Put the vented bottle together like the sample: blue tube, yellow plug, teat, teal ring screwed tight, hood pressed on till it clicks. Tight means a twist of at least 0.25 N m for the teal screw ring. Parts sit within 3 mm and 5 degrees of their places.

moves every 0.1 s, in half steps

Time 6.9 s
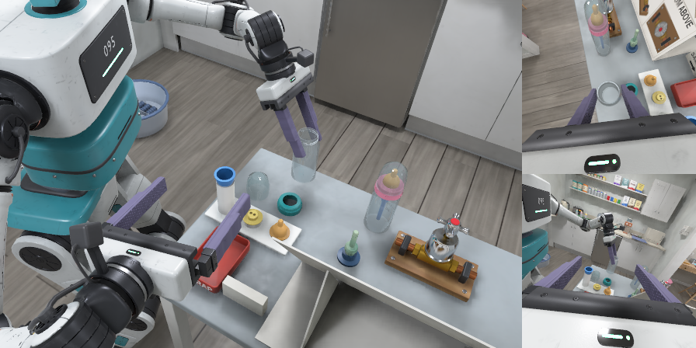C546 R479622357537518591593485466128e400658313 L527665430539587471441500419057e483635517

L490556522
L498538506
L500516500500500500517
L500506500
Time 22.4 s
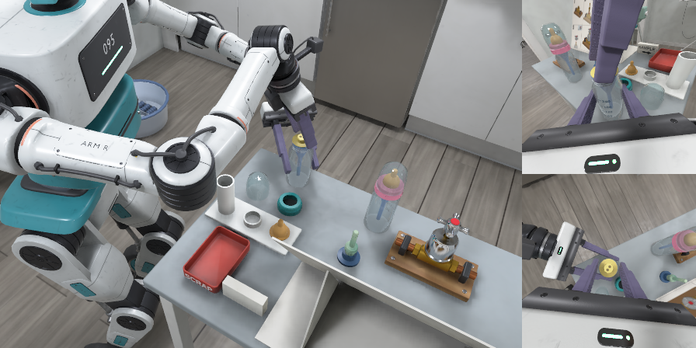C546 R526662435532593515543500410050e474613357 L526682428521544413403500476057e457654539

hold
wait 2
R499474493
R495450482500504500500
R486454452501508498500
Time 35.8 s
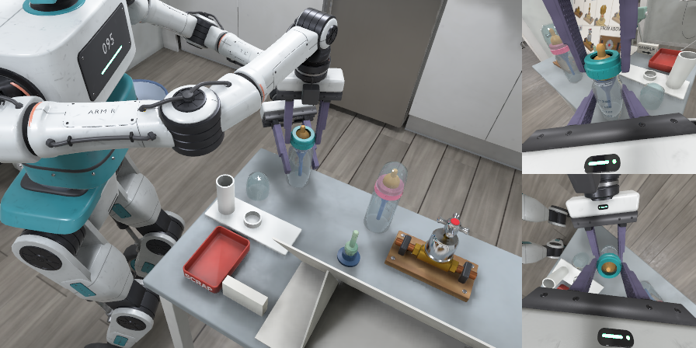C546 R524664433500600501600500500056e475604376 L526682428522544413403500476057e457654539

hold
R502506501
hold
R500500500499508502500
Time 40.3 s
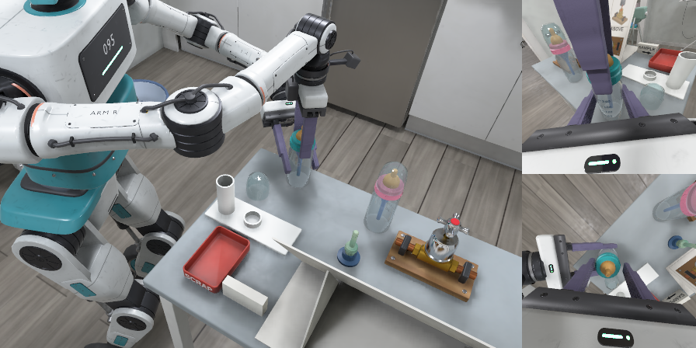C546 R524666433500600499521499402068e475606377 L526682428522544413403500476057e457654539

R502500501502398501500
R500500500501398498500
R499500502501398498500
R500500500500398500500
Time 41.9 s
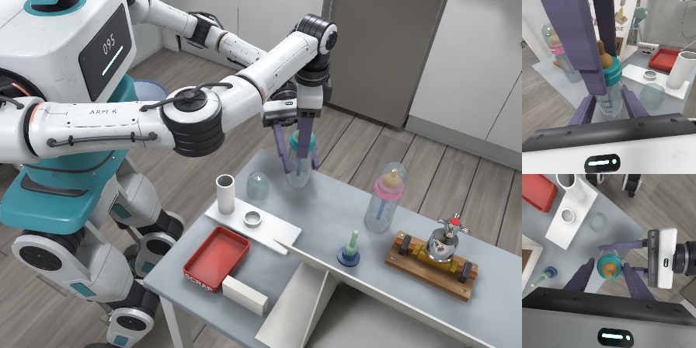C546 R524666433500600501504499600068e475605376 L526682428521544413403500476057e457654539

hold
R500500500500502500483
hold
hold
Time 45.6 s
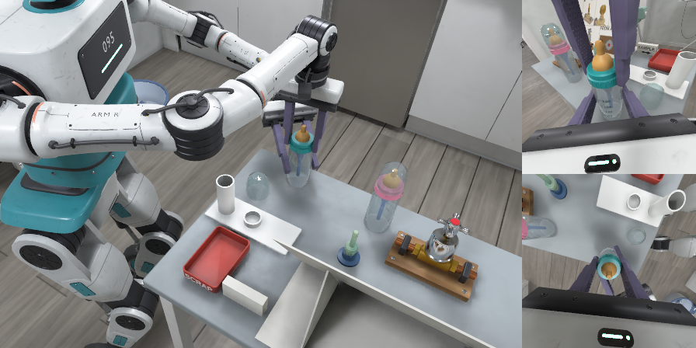C546 R524667433499600500407499538056e475607377 L526682428521544413403500476057e456653539

hold
R498500499499500502512
hold
hold
R498500499500498500500
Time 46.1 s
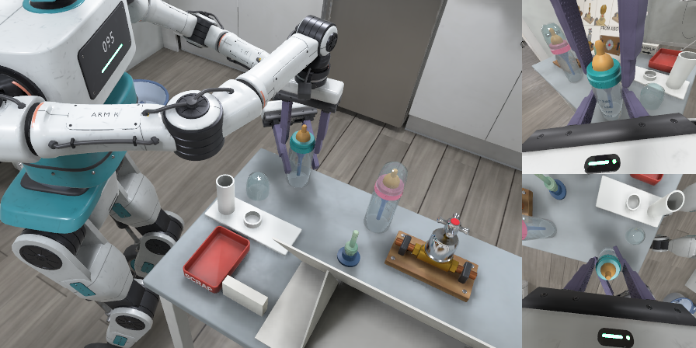C546 R524667433499600500407499538068e475607377 L526682428521544413403500476057e456653539

R500500500500474500500
R500500500500432500500
R500500500500402500500
R501500498500392500500
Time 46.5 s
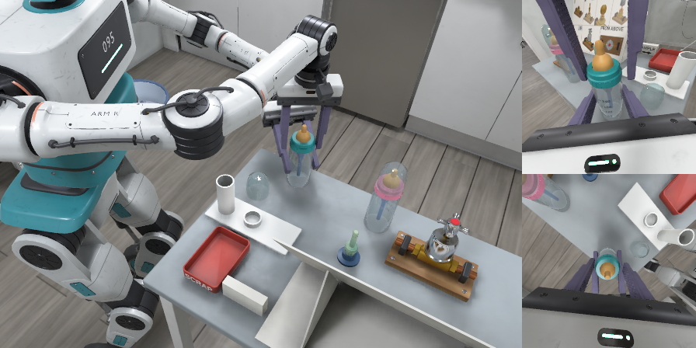C546 R524667433499600499401499484068e475607377 L526682428522544413403500476057e456653539

R501500498500392500500
R500500500500392500500
R500500500500392500500
R502500501502392501500
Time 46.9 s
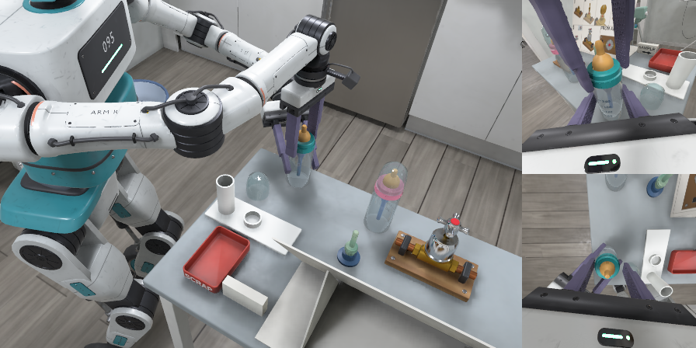C546 R524667433499600499445498417068e475606377 L526682428522544413403500476057e456653539

R502500501502392501500
R502500501501392498500
R500500500501392498500
R501500498500392500500
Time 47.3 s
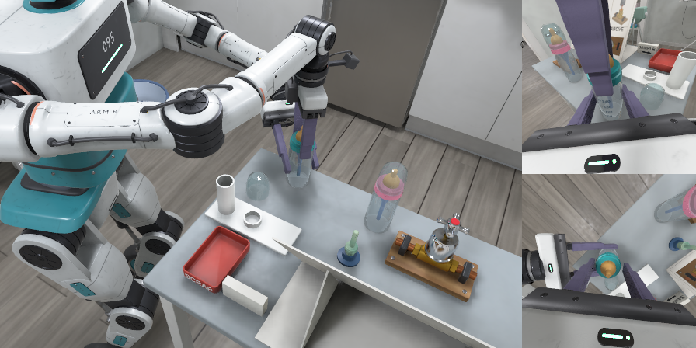C546 R524667433500600499524499403068e475606377 L526682428522544413403500476057e456653539

R503500499500392500500
R502500501502392501500
R500500500502392501500
R500500500500392500500
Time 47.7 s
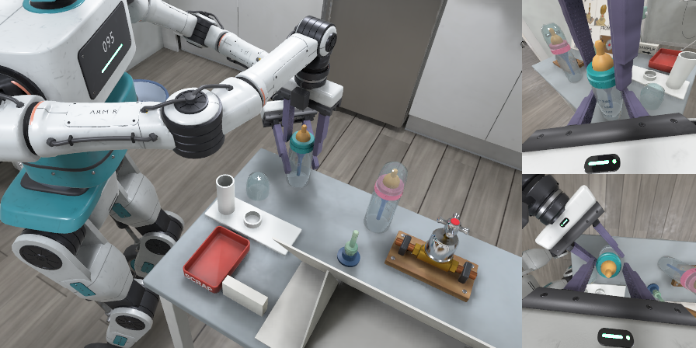C546 R524667433500600500587500451068e475606376 L526682428522544413403500476057e456653539

R499500502500392500500
R501498503500392500500
R502498501500392500500
R499500502500392500500
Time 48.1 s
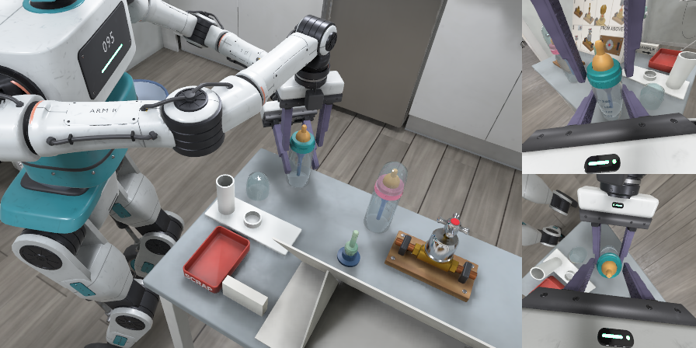C546 R525667433500600500595500531068e475605377 L526682428521544413403500476057e456653539

R499502502502392501500e500506500
R500500500502392501500
R498500499500394500500
R498500499500394500500
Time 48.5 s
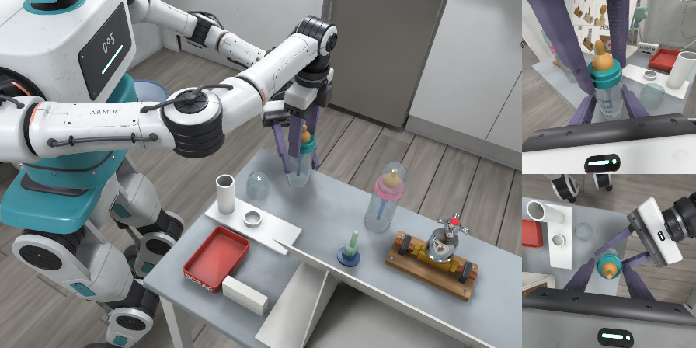C546 R524667433499600501542500591068e475606376 L526682428521544413403500476057e457654539

R500500500500392500500
R500500500500392500500
R498500499500392500500
R498500499500392500500
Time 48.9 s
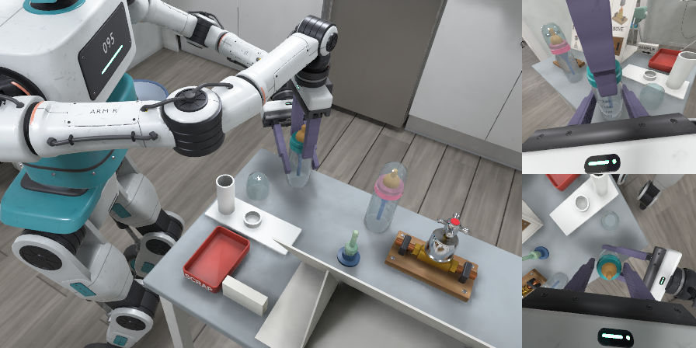C546 R524667433499600500462499593068e475605377 L526682428521544413403500476057e457654539

R500500500501416498500
R500500500500460500500
hold
R499500502500500500500
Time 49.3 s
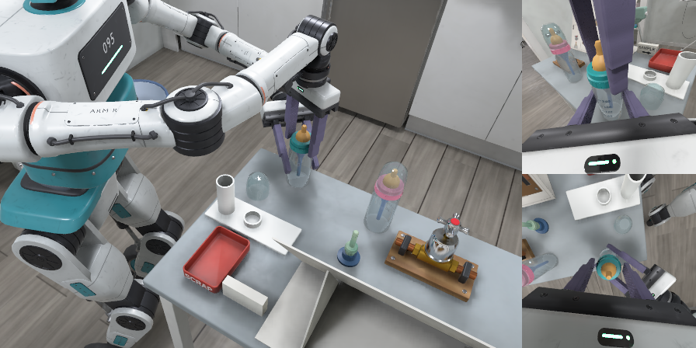C546 R524667433499600500438499578068e475605377 L526682428521544413403500476057e457654539

R500500500500500500484
hold
hold
hold
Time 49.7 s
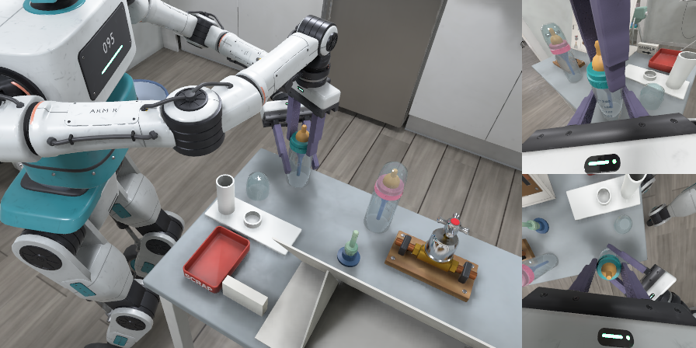C546 R524667433499600500438499578056e475605377 L526682428521544413403500476057e457654539

hold
hold
R500500500500524500495
R500500500500566500500
R502500501500594500500
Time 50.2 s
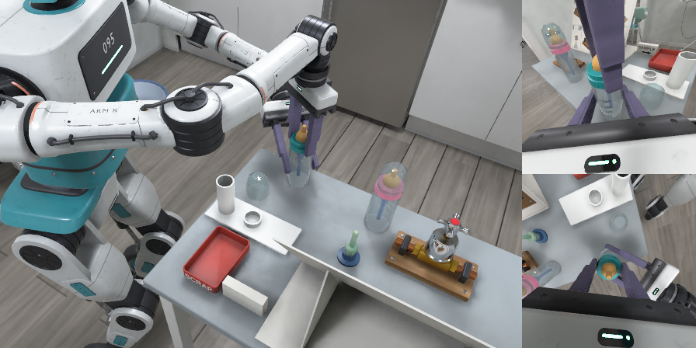C546 R524667433499600500458499591056e475605377 L526682428521544413403500476057e457654539

R502500501500604500500
R502500501500604500500
R501500498498604499500
R502500496498604499500
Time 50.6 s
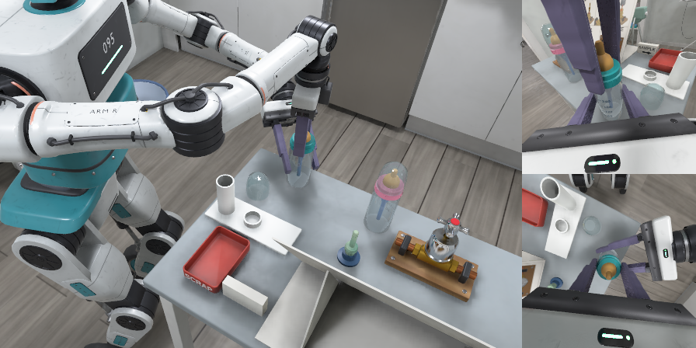C546 R524667434499600501534499594056e475605377 L526682428521544413403499476057e457654539

R503500497498604499500e500508500
R503500497498604499500
R502502496498604499500
R500502496498604499500
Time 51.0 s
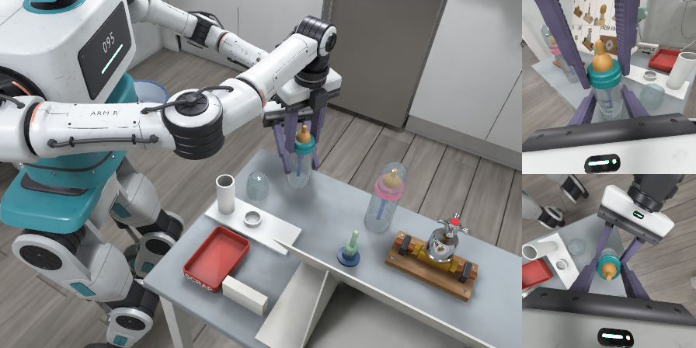C546 R524667434500600501591500542056e475606376 L526682428521544413403499476057e457653538

R501500494497604501500
R501500494497604501500
R500500496497604501500
R500500496497604501500
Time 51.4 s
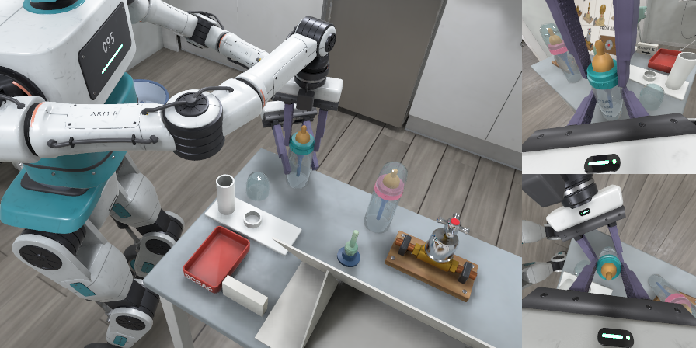C546 R525668434500600501594500465056e475607376 L526682428521544413403499476057e457653538

R498500495497604501500
R498502495499604502500
R497502497499604502500
R497500497499604502500
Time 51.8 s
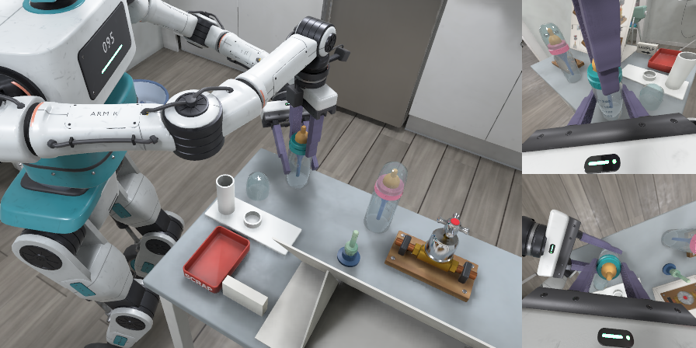C546 R525668433501600500541500409056e475607376 L525682428521545413403500476057e457653538

R496500498499604502500
R494500498499596502500
R494500498499580502500
R496500500499560502500
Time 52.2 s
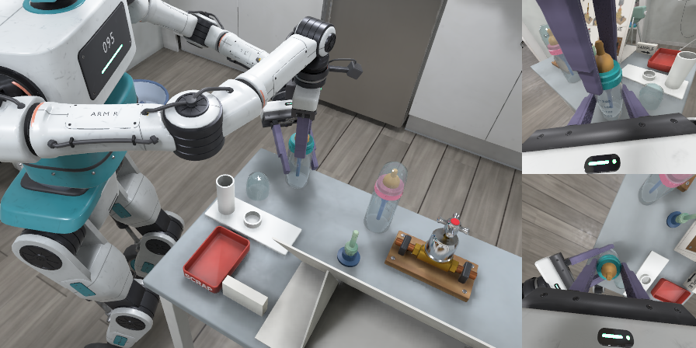C546 R524668433501600500472500404056e475607376 L525682428521544413403500477057e457653539

R496500498499542502500
R498500499499528502500
hold
R502500496500506500500
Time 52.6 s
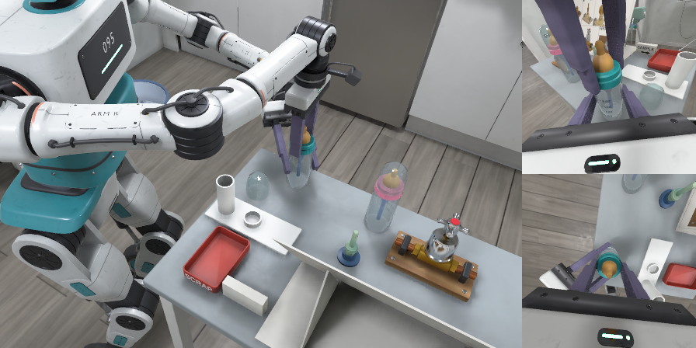C546 R524668433499600500453500412056e475607377 L526682428520544413403499477057e457654538

hold
hold
R499500497498518499500
R499500497498532499500
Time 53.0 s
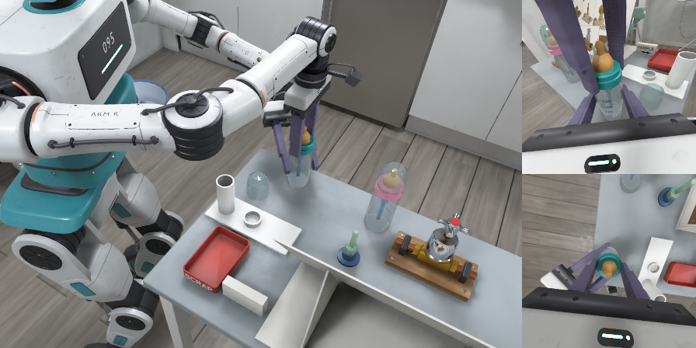C546 R524668433500600500448500414056e475607376 L526682428520544413403500477057e457653538

R502500496497524501500
hold
hold
hold
R502500496498504499517
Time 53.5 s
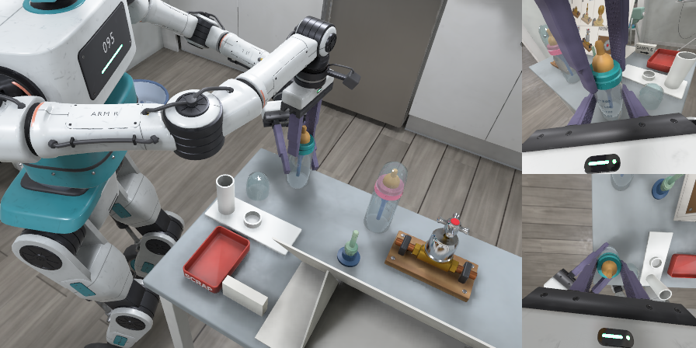C546 R524668433499600500441499419055e475607377 L525682428519544412402499478057e457654538

hold
hold
hold
R500500500500502500500
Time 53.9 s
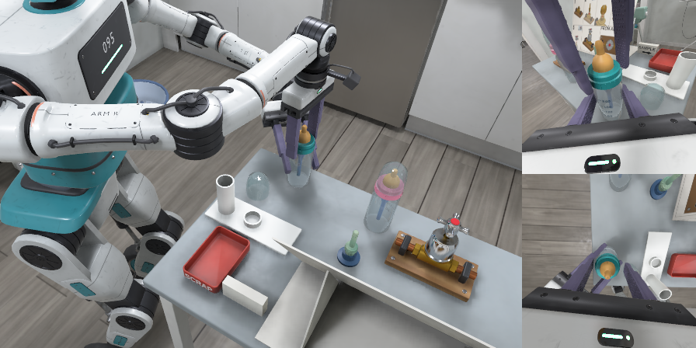C546 R524668433499600499440499420072e475607377 L526682428522544413403500476057e456653539

hold
hold
hold
R499472502500498500500
R497442501499494497500
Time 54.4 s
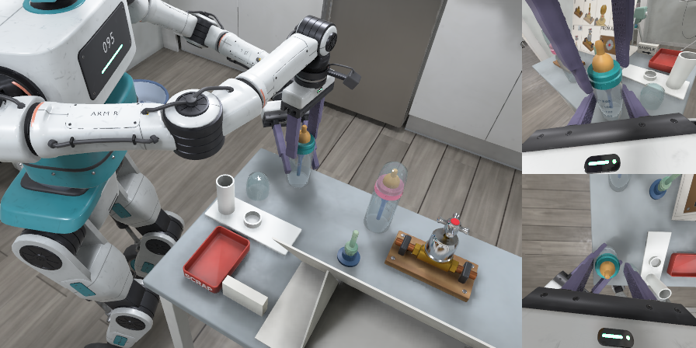C546 R524666433499600500440499420072e475606377 L526682428522544413403500476057e456653539

R494430498497484492500
R486434492497474488500
R466454483497470486500
R445476476497470488500
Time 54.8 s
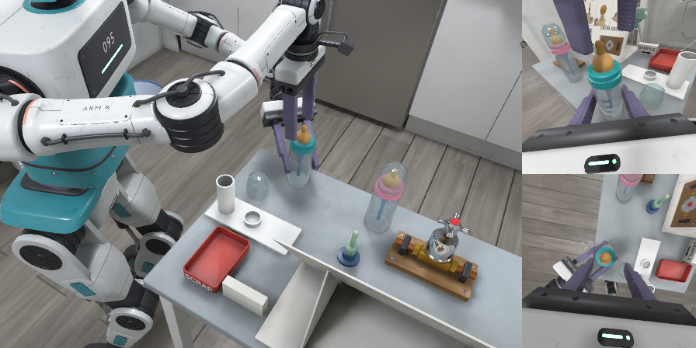C546 R520652431508600498454502411072e475599370 L526682428521544413403500476057e456653539

R435494474497470488500
R434508476495468487500
R442528479495468487500
R455548483497468488500
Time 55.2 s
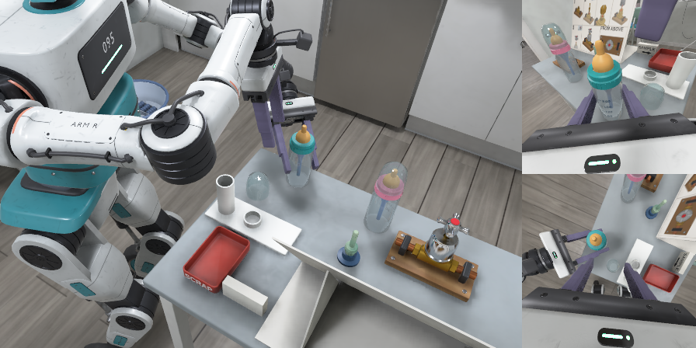C546 R507654426520598498477503403072e473600356 L526682428521544413403500476057e456653539

R468564488496470489500
R479570493496470489500
R486572496497468488500
R493570497497470488500
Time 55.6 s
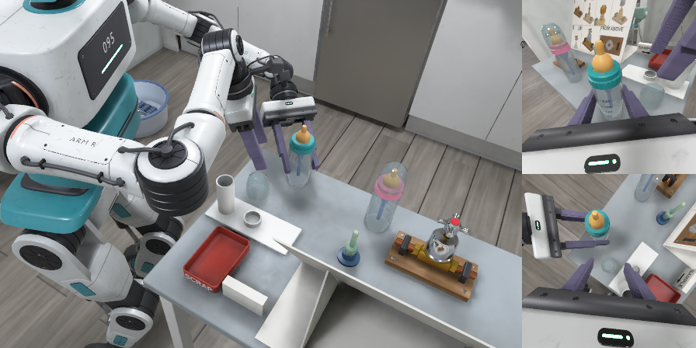C546 R502668424530595502501501400072e471607348 L526682428521544413403499476057e457653539

R498560499498478490500
R500548500499486493500
R500526500
R500508500
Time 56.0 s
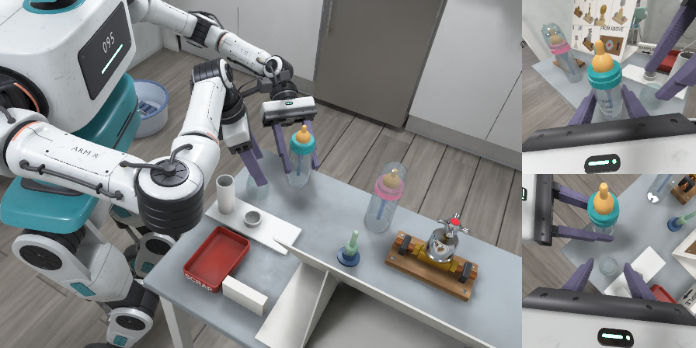C546 R501679424535594504513499401072e470612346 L526682428521544413403499476057e457653539

hold
hold
R498522499
R499544497
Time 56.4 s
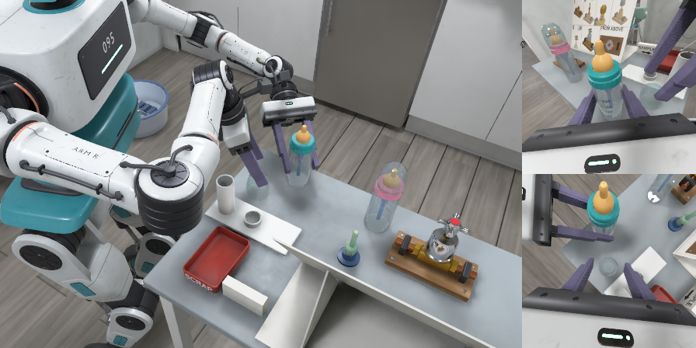C546 R501681424535594504513500401072e470613346 L526682428521544413403500476057e457653539

R501554498
R500554500502500501500
R500544500
R501532498
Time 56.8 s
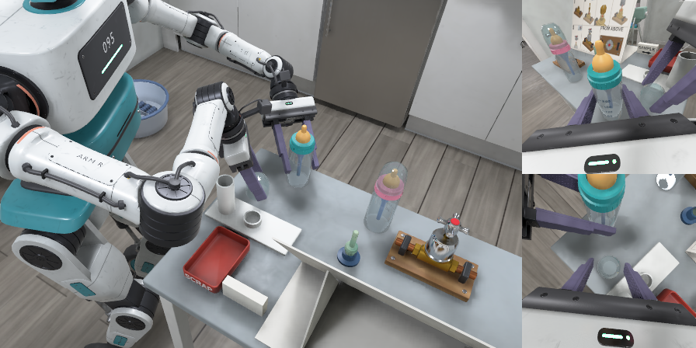C546 R501692424534594505513500401072e470620346 L526682428521544413403499476057e457653539

R500516500
hold
hold
R500500500500500500479
hold
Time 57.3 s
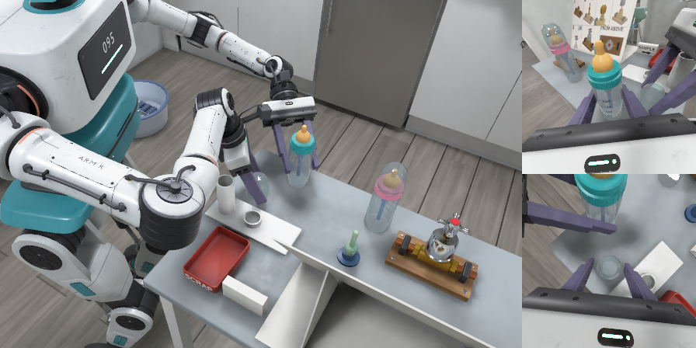C546 R501694424534594505513500401072e469621346 L526682428521544413403499476057e457653539

hold
hold
hold
hold
hold
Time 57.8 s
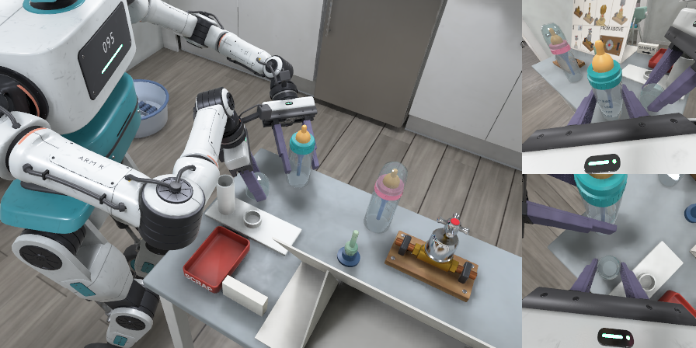C546 R501694424534594505513500401053e469621346 L526682428521544413403500476057e457653539

hold
R500470500500498500500
R500438500500496500500
R502418501500492500500
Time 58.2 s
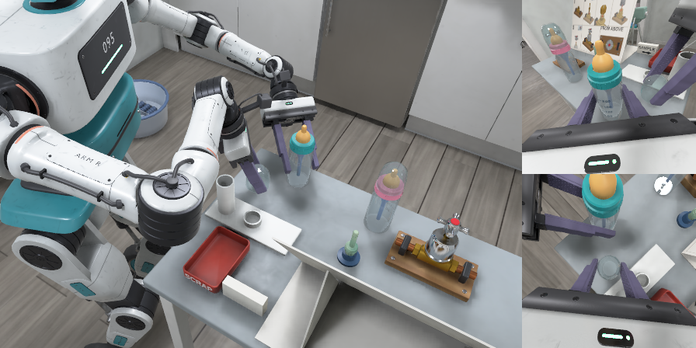C546 R501685424534594506515500401053e470618345 L526682428521544413403500476057e457653539

R503408503500488500500
R505402504500488500500
R507402503497488501500
R515404506497486501500
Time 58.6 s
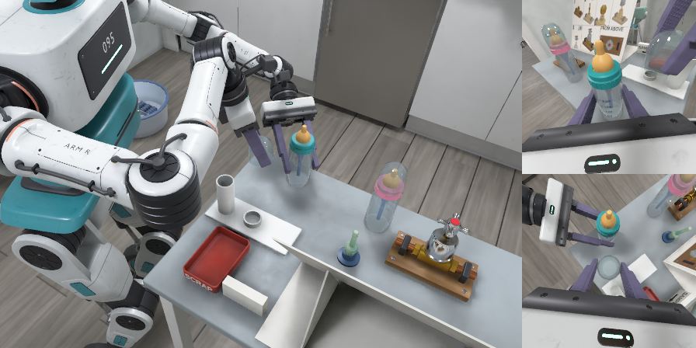C546 R503663424534594508525500403053e470607344 L526682428522544413403500476057e457653539

R521406511500486500500
R532414516500486500500
R548426521500486500500
R569454528500488500500
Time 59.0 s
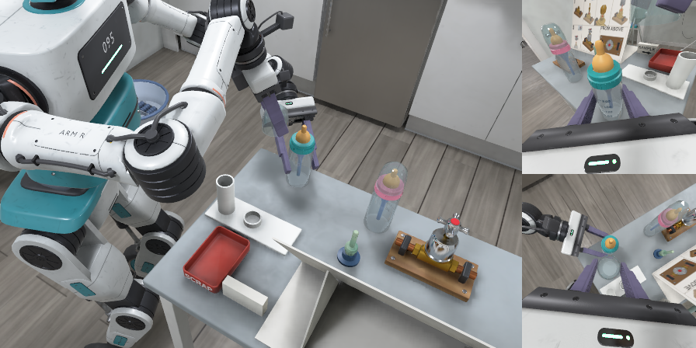C546 R511646428532594512535500406053e470598348 L526682428522544413403500476057e457653539

R580486532500488500500
R572524529501486498500
R556552522501488498500
R530560511501492498500
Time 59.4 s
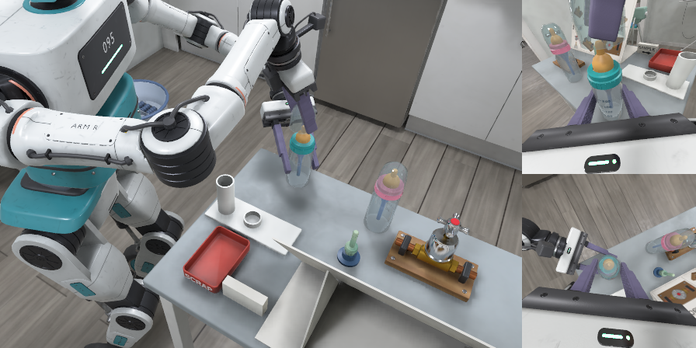C546 R525652434530594515543500410053e473600356 L526682428521544413403499476057e457653539

R509554504
R503532499
R500510500501500498497
hold
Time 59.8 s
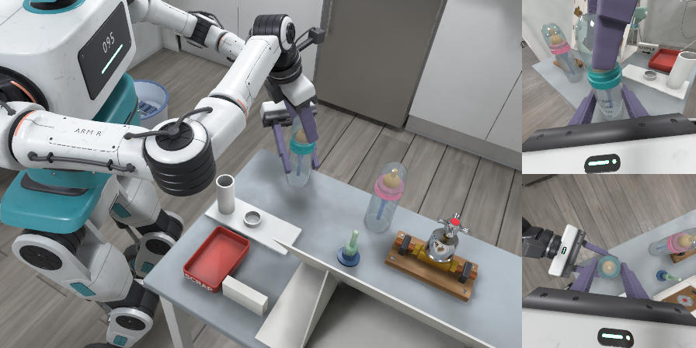C546 R526657434531594516544500410055e473604356 L526682428521544413403500476057e457653539

R500502500500500500505
R500502500
hold
hold
R500506500
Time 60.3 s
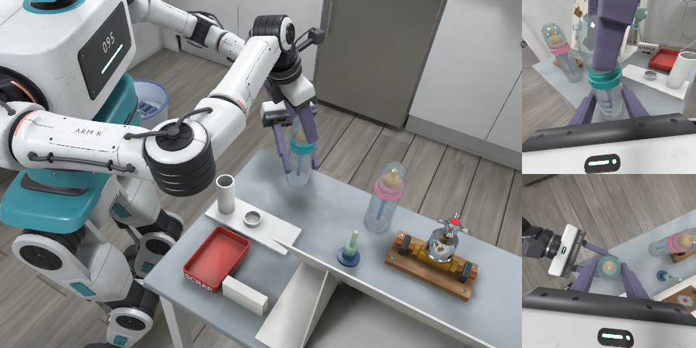C546 R526658434531594516544500410056e473604356 L526682428521544413403500476057e457653539

R500512500
R500516500
R500518500
R500516500
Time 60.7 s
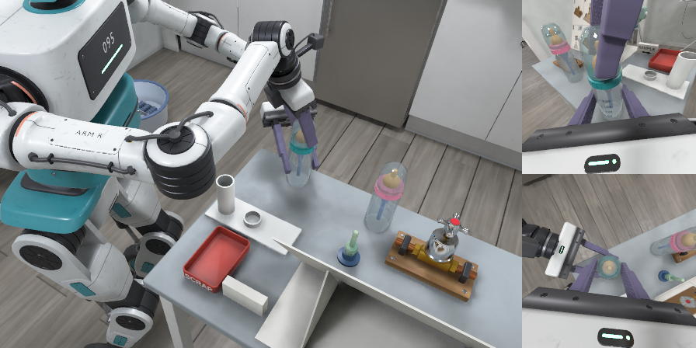C546 R526661434531594515544500410056e473606356 L526682428522544413403500476057e457653539

R500514500
R501516498
R501520498
R501520498
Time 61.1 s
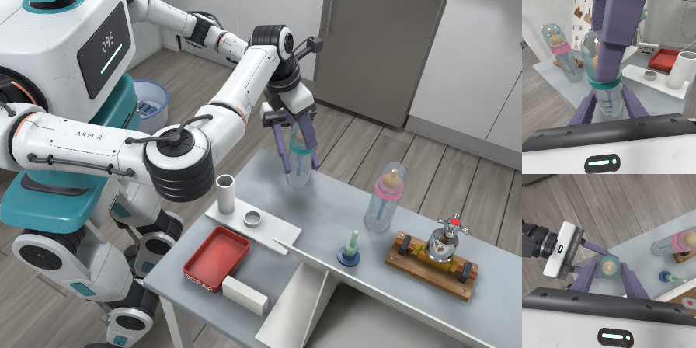C546 R526662434532594516544500410056e473606356 L526682428522544413403500476057e456654539

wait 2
R501512498
R501504498
R501498498
R500494500
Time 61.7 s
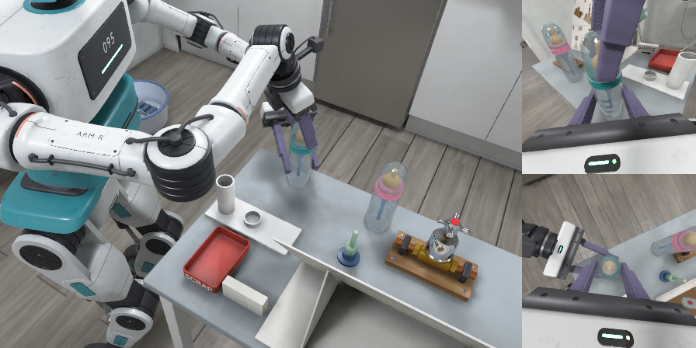C546 R526662434531594516544501410056e473606356 L526682428521544413403499476057e456654539

R500492500
hold
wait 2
R500500500
R500504500500500500529 L499504502502500501531
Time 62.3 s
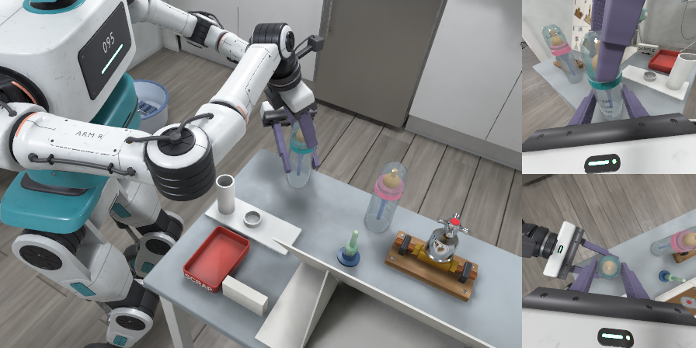C546 R526661434531594516544500410056e473606356 L526681428521543413403499476057e456653539

hold
L500502500
hold
hold
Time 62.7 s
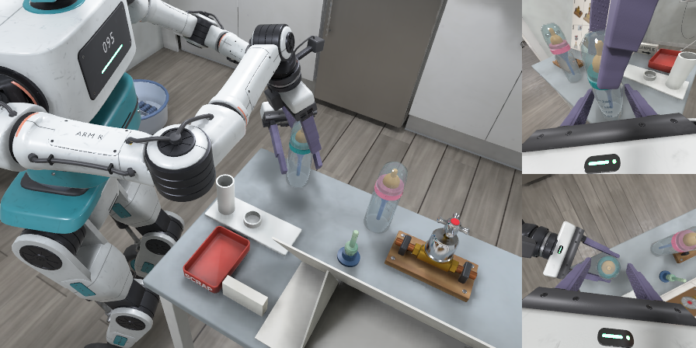C546 R526662434531594516544500410085e473606356 L526682428521544413403499476084e457653539

hold
R498496499 L500498504
R498476499 L494488524
R498452499 L488476547
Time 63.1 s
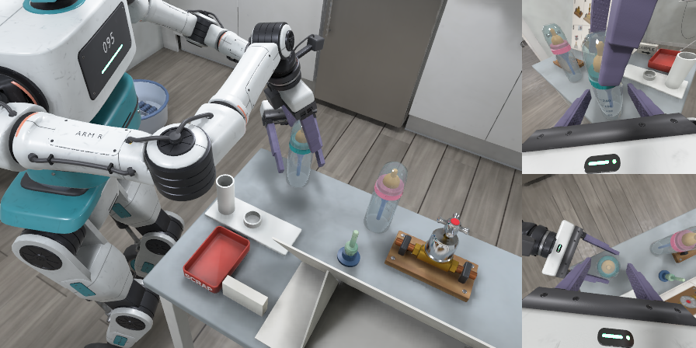C546 R526659434531594516544500410085e473605356 L525681430521544413403499476088e456652540

R494430499 L484468567
R489420495 L482464571
R485420494 L485468561
R483424493 L487476545
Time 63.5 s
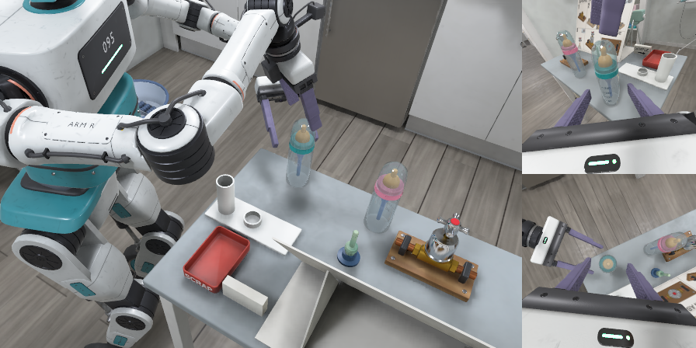C546 R523643433531594516544500410085e473597356 L522674445522544413403500476088e449646551

R486438492 L493488525
R488454493
R493478497
R498494499 L501500498
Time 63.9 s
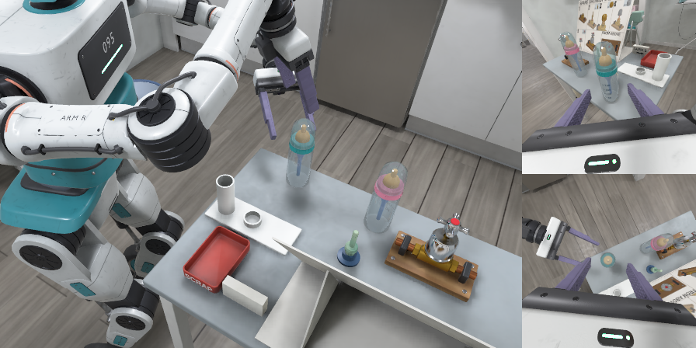C546 R521633432531594516544500410085e471591355 L521672448521544413403499476088e447644553

hold
hold
hold
hold
